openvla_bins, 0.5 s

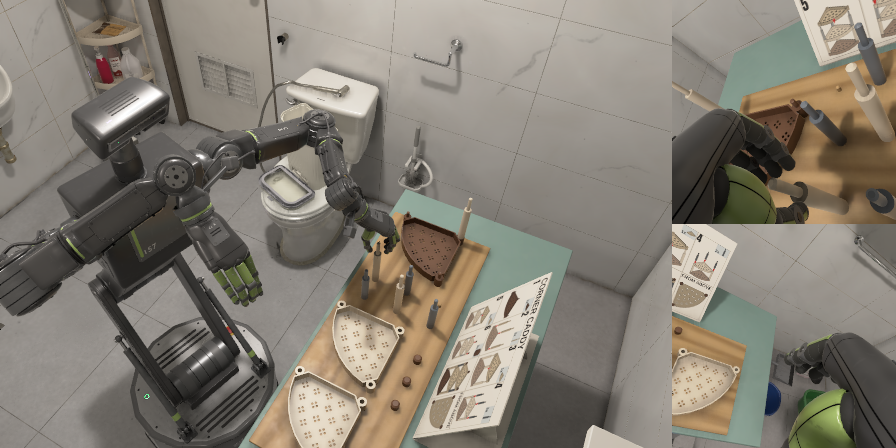R -187 93 1046, -1 66 75, 72 52 -46, 96, tips 15 -12 123, 21 106 124, 4 106 125, -13 107 122, -28 104 102. L 115 67 1524, -1 66 75, -100 1 -2, 30, tips 15 -25 124, 21 -69 126, 4 -70 125, -12 -70 122, -27 -74 110. Base. Camera 1338, 0 -66 -75

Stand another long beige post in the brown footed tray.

128 128 128 128 128 128 255 128 128 128 128 128 128 128 128 128 128 128 128 128 128 128 128 146 147 128 128 128 35 128 123 128 128 136 128 128 136 128 128 136 128 128 134 128 128 128 128
